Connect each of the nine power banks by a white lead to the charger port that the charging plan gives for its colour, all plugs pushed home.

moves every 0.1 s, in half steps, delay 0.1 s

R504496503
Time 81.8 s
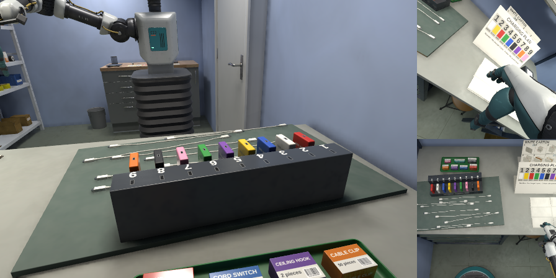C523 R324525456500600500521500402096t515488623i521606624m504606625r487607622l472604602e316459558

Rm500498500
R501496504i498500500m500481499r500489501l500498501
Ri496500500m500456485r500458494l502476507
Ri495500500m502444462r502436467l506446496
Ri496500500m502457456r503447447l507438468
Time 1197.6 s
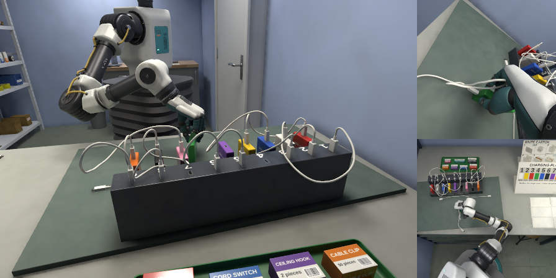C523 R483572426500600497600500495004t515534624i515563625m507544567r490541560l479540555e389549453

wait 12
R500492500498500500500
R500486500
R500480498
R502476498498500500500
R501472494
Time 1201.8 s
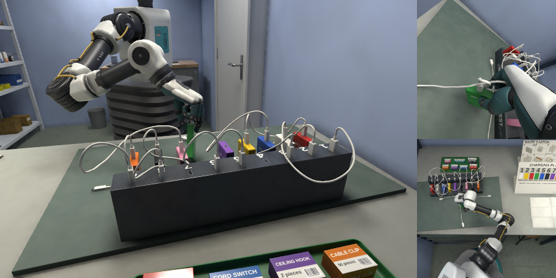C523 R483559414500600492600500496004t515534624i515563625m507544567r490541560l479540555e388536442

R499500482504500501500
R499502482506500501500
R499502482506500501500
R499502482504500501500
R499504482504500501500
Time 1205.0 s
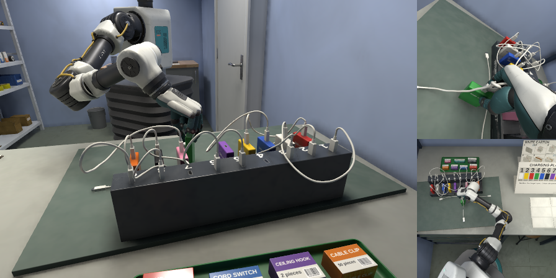C523 R482562403500600504600500496004t515535624i516562625m507545563r490543556l478542551e393535440

hold
hold
hold
hold
hold
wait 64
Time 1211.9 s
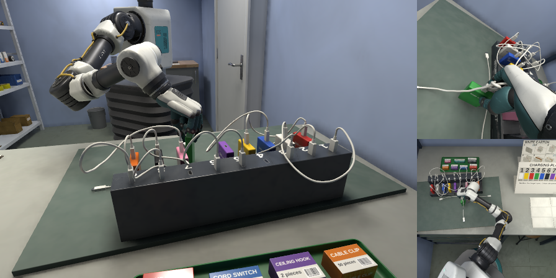C523 R482562403500600504600500496004t515535624i516562625m507545563r490543556l478542551e393535440

hold
hold
hold
hold
hold
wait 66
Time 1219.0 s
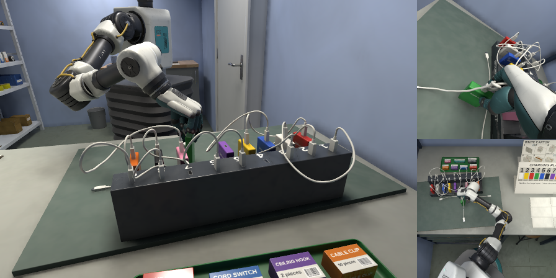C523 R482562403500600504600500496003t515535624i516563625m507545563r490543556l478542551e393535440

hold
hold
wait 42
R500488500500498500500
R500478498500496500500
R501466496500492500500
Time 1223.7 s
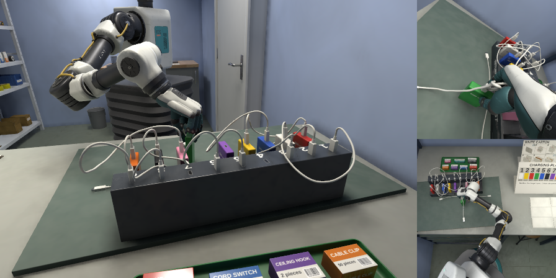C523 R482561402500600504600500497004t515535624i516563625m507545563r490543556l478542551e393535440

R501458496502490500500
R501452496504490501500
R501450494504488501500
R505452487502488500500
R506456479502488500500
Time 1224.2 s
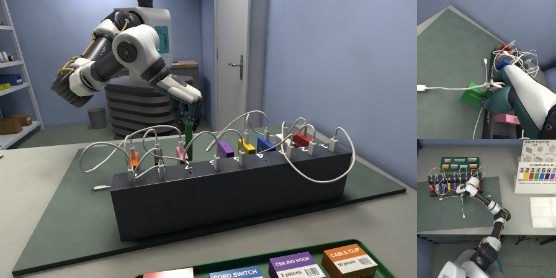C523 R482551400499600506600501506004t515535624i516563625m507545563r490543556l478542551e399531436

R508468469502488500500
R511480463500488500500
R514490460500490500500
R514492458500492500500
R512492456500492500500
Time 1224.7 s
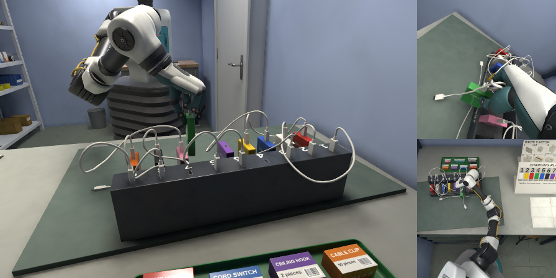C523 R485546391499600507599500515004t515535624i516563625m507545563r490543556l478542551e415530435

R512494456498492500500
R514494458498492500500
R513496462498494500500
R514496466498494500500
R513496472
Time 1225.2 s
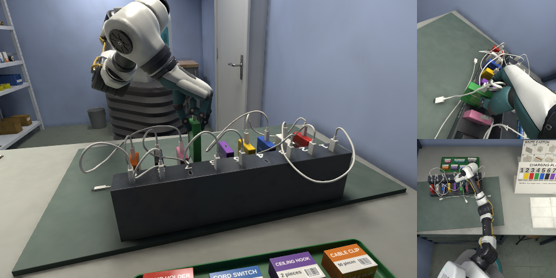C523 R489546380499600507598500521004t515535624i516563625m507545563r490543556l478542551e431522433

R513496474500498500500
R512498478
R513500486
R513502494
R510500500
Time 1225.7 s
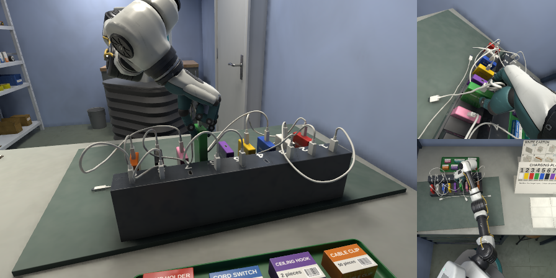C523 R492547373498600508597500523004t515535624i516563625m507545563r490543556l478542551e441513433

R506500503
hold
hold
hold
hold
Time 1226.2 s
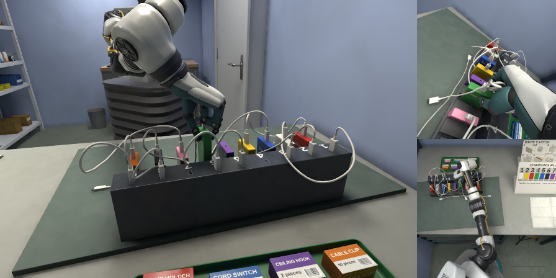C523 R494548373498600507597500523004t515535624i516563625m507545563r490543556l478542551e442512433

hold
R496492509500498500500
hold
hold
hold
hold
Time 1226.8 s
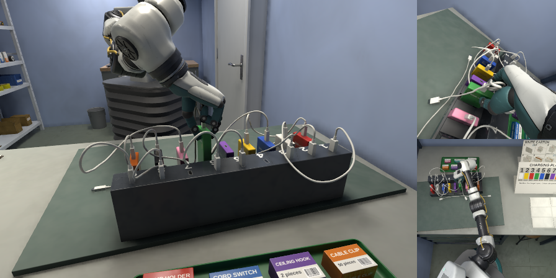C523 R493547373498600507597500524004t515535624i516563625m507545563r490543556l478542551e441512433

R499494508
R498492510502500500500
R498494510504500501500
R499496508506500501500
R499498508
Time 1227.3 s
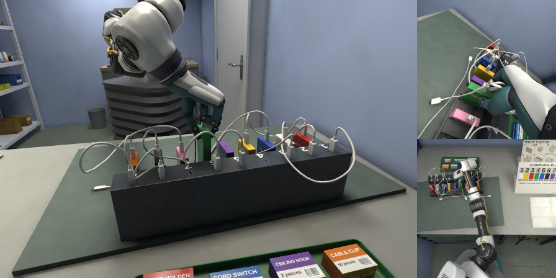C523 R493547374498600509597500524004t515535624i516563625m507545563r490543556l478542551e442511433

hold
R497498506
R497500506
R497502506
R499502506
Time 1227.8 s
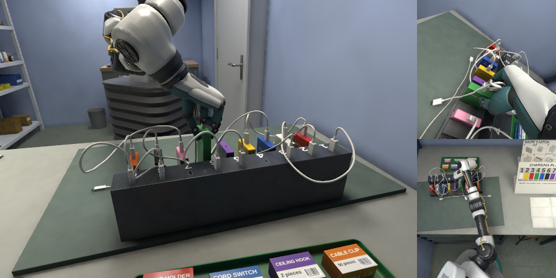C523 R493548374498599510597500524004t515535624i516563625m507545563r490543556l478542551e442511433

R499502506
R499502506
R497504506
R497494506
hold
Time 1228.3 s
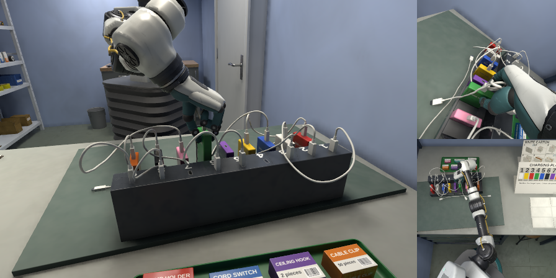C523 R494549374498599510597500524003t515536624i516563625m507545563r490543556l478542551e442511433

hold
hold
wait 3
R497494507
R496494509
hold
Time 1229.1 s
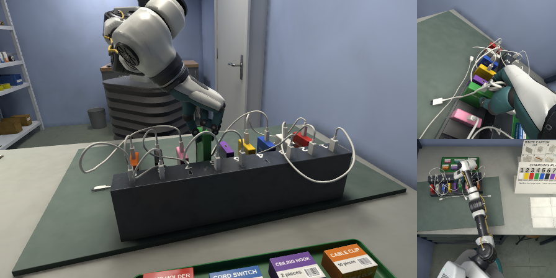C523 R493549374498599510597500524003t515535624i516563625m507545563r490543556l478542551e442512433

R498496510
R499498508
R499502508
R497504506
R497494506
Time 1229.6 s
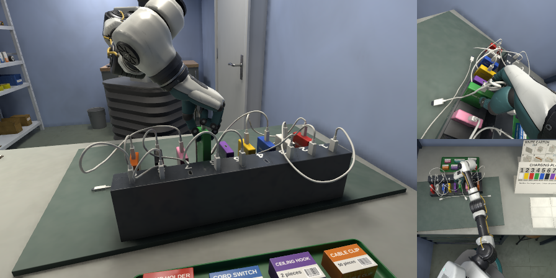C523 R493549375498599510597500524003t515536624i516563625m507545563r490543556l478542551e441513433

hold
hold
hold
hold
hold
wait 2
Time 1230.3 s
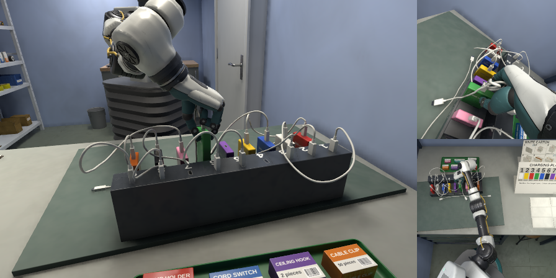C523 R493549375498599510597500524003t515536624i516563625m507545563r490543556l478542551e441513433

R499492504
R501490504502500500500
R502490502
R502490500502500500500
R502494502
R499496506
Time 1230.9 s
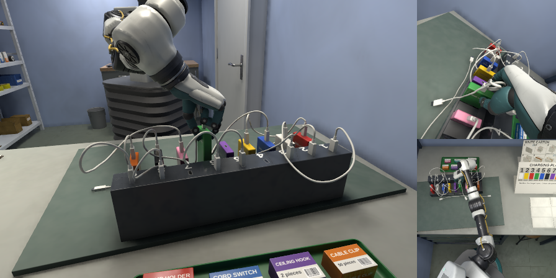C523 R494548374497599512597500524003t515535624i516563625m507545563r490543556l478542551e444508433

R497500507
R497500506
R497502506
R497502506
R497502506
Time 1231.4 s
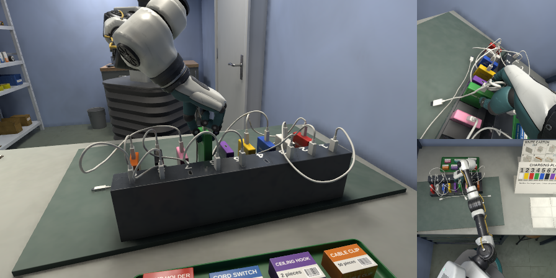C523 R494549374497599512597500524003t515535624i516563625m507545563r490543556l478542551e444508433

R499502506
R499500506
R499502506
R497502506
R499502506
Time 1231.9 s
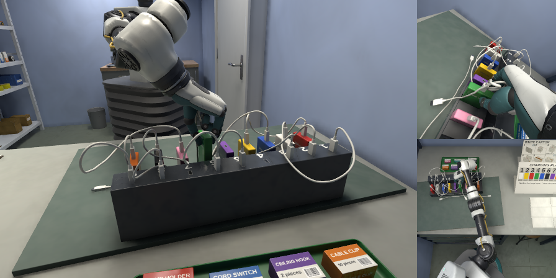C523 R494551374497599512597500524003t515535624i516563625m507545563r490543556l478542551e444508433

R497500506
R499502506
R497502506
R499502506
hold
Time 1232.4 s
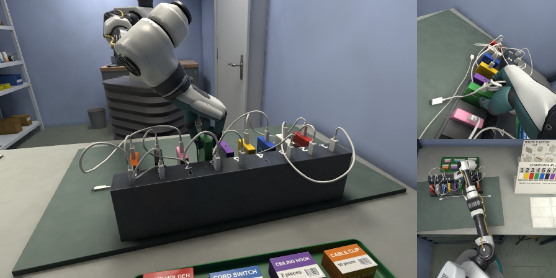C523 R494553373497599512597500524003t515535624i516563625m507545563r490543556l478542551e445506433

hold
hold
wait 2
R497498507500500502500
R499502508498500502500
R499504508498500502500
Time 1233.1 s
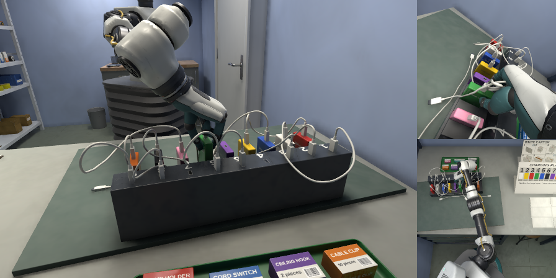C523 R494554373497599512597500524003t515535624i516563625m507545563r490543556l478542551e446505433

R499506508498500502500
R499506506
R499506508500500502500
R498504510500500502500e510478500
R500504510e508484501
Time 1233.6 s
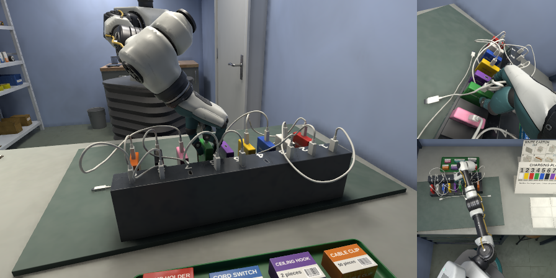C523 R494556373495599511597502524003t515535624i516563625m507545563r490543556l478542551e447503434

R500506510e502500500
R497494507
R497490507
hold
hold
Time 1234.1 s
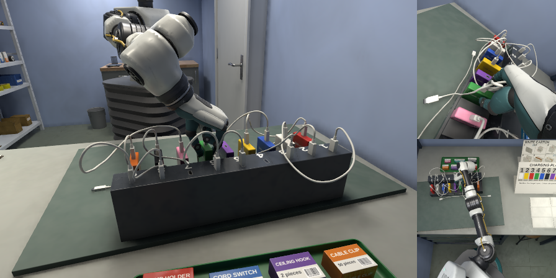C523 R494557373495599511597502524004t515535624i516562625m507545563r490543556l478542551e447502434

hold
hold
hold
hold
hold
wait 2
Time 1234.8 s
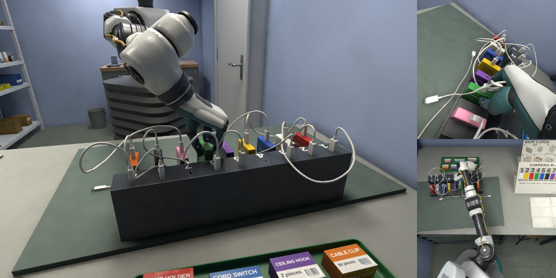C523 R494557373495599511597502524004t515535624i516562625m507545563r490543556l478542551e447502434

hold
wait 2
R497494507e492510500
R495496507501500496500e484528501
Re482532499
R495498507
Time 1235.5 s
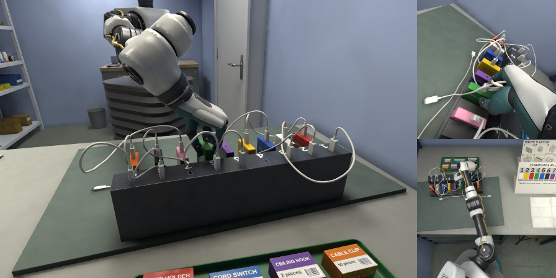C523 R494557373497599511597501524004t515535624i516562625m507545563r490543556l478542551e446506434

R497498507
hold
R496500509
R497500507
R497500507
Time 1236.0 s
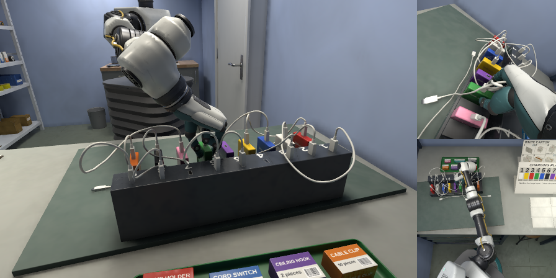C523 R494558373497599511597501524004t515535624i516562625m507545563r490543556l478542551e446506434

R499498508
R498500510
R496500509
R497500507
R497502507
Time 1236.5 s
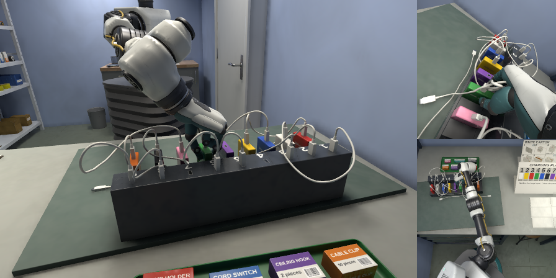C523 R494559373497599511597501524004t515535624i516562625m507545563r490543556l478542551e446505434

Re496508501
R497494507
R497494507e493514503
Re493518503
Re494512501
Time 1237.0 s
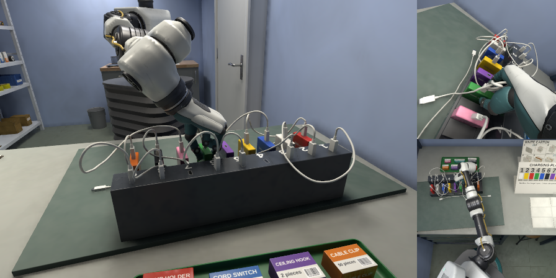C523 R494559373497599511597501524004t515535624i516562625m507545563r490543556l478542551e446506433

Re498500502
Re498496500
Re498496500
Re498496500
Rt502521492i503479492
R497494507t504533484i506468484m500500501l501499500
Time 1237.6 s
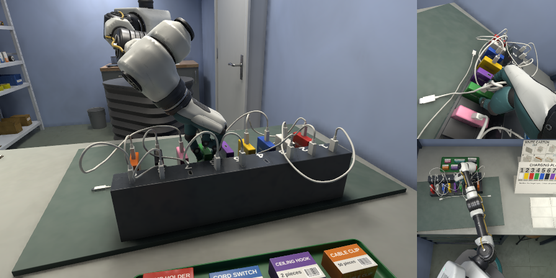C523 R494559373497599511597501524004t515535624i515562625m507545563r490543556l478542551e446506433

Rt506539478i508462478
Rt504531485i506469485m500500502r500499502l500499501
Rt502510496i502488496m500498506r500498505l501497503
Rt501493500i500503500m500500507r500498508l501497506
Rt500490501i499506501m500499505l501499507
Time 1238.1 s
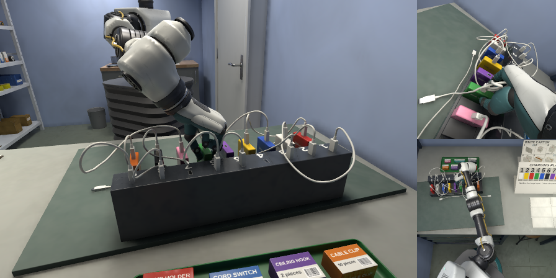C523 R494559373497599511597501524004t515533624i516562625m507544568r490541561l479539554e446506433

Rt500491501r500499505l500500505
Rm499500502r500500502
Rt500498500i500501500r500500501l500500501
Rt500501500m500500502
Rm500500502
Rm500500502
R499490508m500500502
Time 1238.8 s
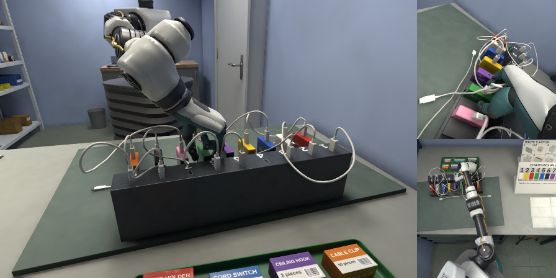C523 R494559373497599511597501524015t515526625i515568626m506544572r490541566l479539559e446505433

R500484508t500498500i500501500
R500478508
R501476506t500496500i500503500
R500476502
R499476504498500500500e511446498
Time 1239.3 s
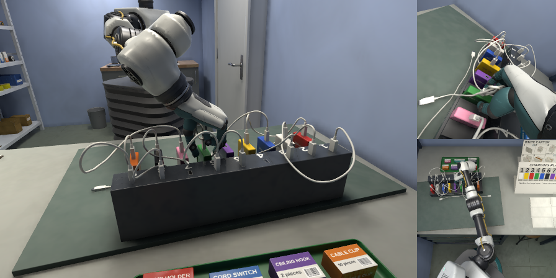C523 R494556373497599511597501524018t515524625i515570626m506544574r490541566l479539559e447503433

Re508446500
hold
hold
hold
R497494507
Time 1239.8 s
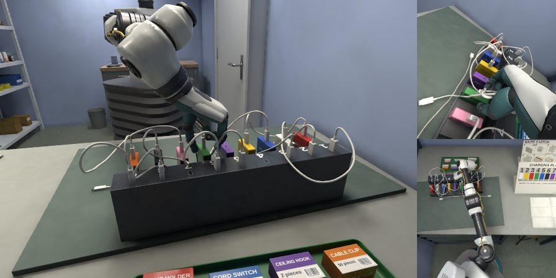C523 R495554373497599511597501524020t515522625i515571626m506544574r490541566l479539559e448496433

hold
hold
hold
Rt500496500i500504500m499500501
hold
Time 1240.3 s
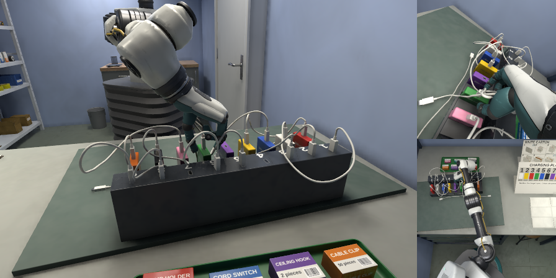C523 R494554373497599511597501524021t515522625i515572626m506544574r490541566l479539559e448494433

hold
hold
Rm500499500
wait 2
Rm501500499
hold
R497486507e494516501
R496468509e491506502
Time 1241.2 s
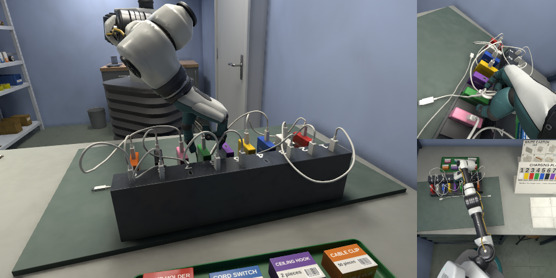C523 R495553373497599511597501524026t515518625i515575626m506543574r490541566l479539559e448495433

R496444509498500498500e489474502
R496426511e491444502
R496416511499500496500e494430501
R496426511e494438501
R496436509498500498500e494446501
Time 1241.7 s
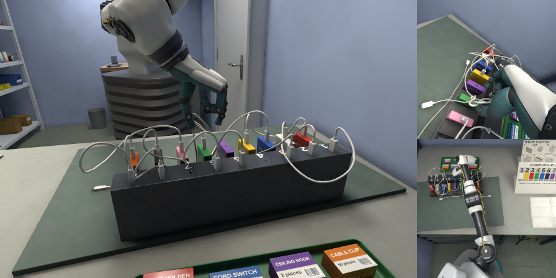C523 R494536373499599510597499524026t515518625i515575626m507543574r490541566l479539559e447483434

R497440507e494452501
R497448507e493460503
R497460507498500500500e494468501
R497474507e496480501
Re496494501
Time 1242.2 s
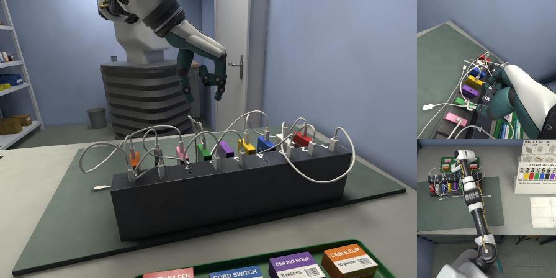C523 R494525373500600509597498524026t515518625i515575626m507543574r490541566l479539559e446472434

hold
R499496508
hold
hold
R490498500498504498500t500502500i500497500e484544497
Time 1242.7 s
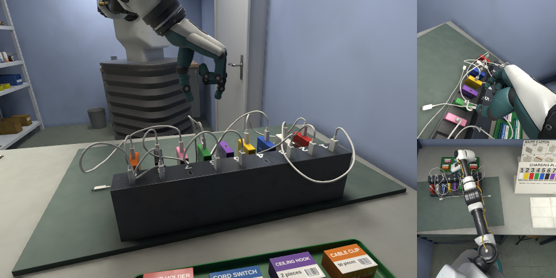C523 R494526373499600509597498524026t515518625i515575626m507543574r490541566l479539559e446473435

R482502497497506495500t501513498i501487497m500500499r500500499l500500499
R473506493495508495500t500505500i499496500m500501500r500500501l501500500
R472504489495508493500t501515497i501486497m500500499r500500499l500500499
R471502491495508493500t499497501i499504501m500500501r500500501l500500501
R473500505495504493500t500497500
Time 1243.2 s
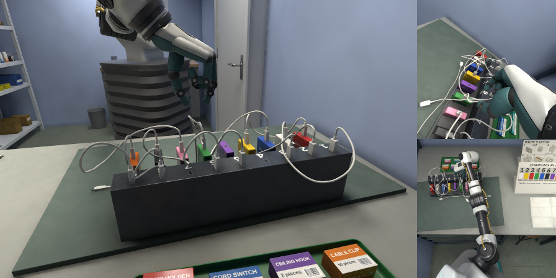C523 R489528369504600505598495518008t515530623i516563624m507543573r490541565l479539559e436489433

R472500527495498495500
R473498546494492499500
R475500567496486501500
R478504583499480504500
R478516598501474506500
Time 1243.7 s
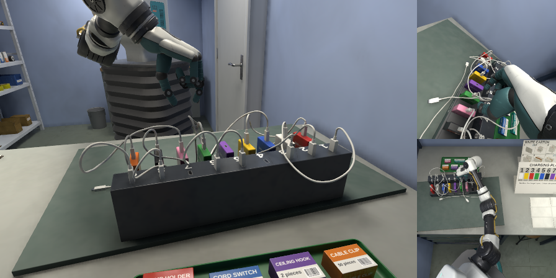C523 R483529381504600502596495526018t515524624i515570625m507543574r490541566l478539560e418505435

R479530602500470508500
R478548585501466506500
R481562559502466502500
R484572534500468498500
R486578518499470496500
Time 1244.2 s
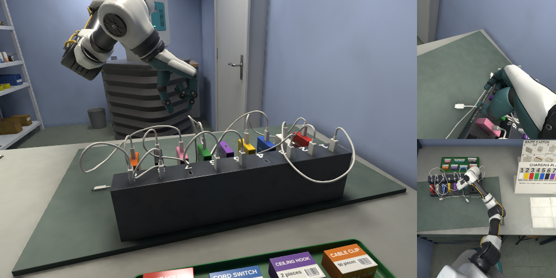C523 R478543399500600502586499551018t515524624i515570625m507543574r490541566l478539560e407513439

R486580512499470494500
R486578510499470494500
R488568510497472493500
R490558508497478495500
R493542507498484498500
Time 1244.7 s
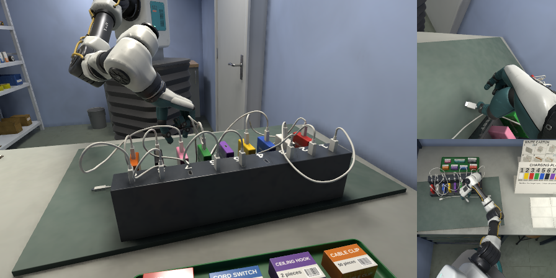C523 R475562401505600501571496571018t515524624i515570625m507543574r490541566l478539560e410519443

R495530507498488498500
R497514506498492500500
hold
R500496502500500500500
hold
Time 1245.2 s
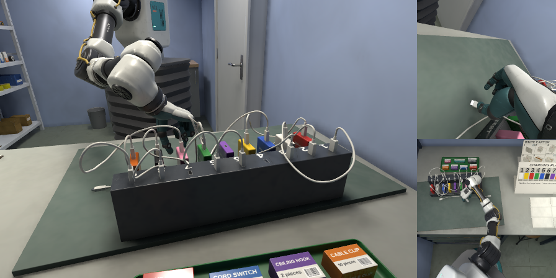C523 R474567401505600501566495575018t515524624i515570625m507543574r490541566l478539560e412520444

hold
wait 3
R500496500
hold
hold
hold
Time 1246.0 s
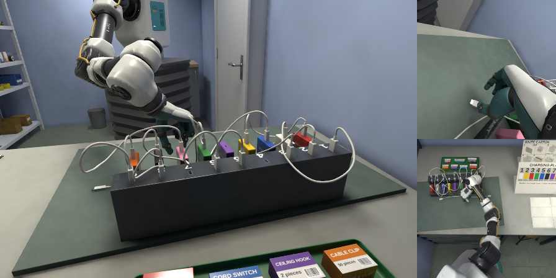C523 R474567401506600501567495575018t515524624i515570625m507543574r490541566l478539560e412520444

R502502500498500500500t500492501i500507500
R503508496496498499500
R501516492496498499500
R502518490494498501500t500498500
R502520490494498501500
R503518494494498501500
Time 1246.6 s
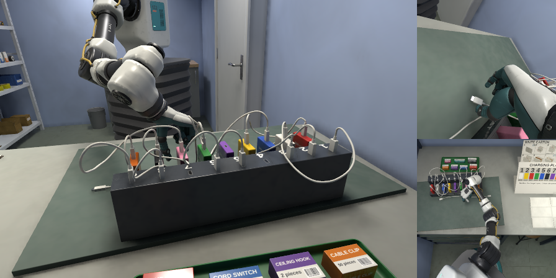C523 R475571398506600498565498576029t515517625i515577625m507543574r490541566l478539560e416520445

R501514496496498499500
R500508498
R500502498498500500500
hold
hold
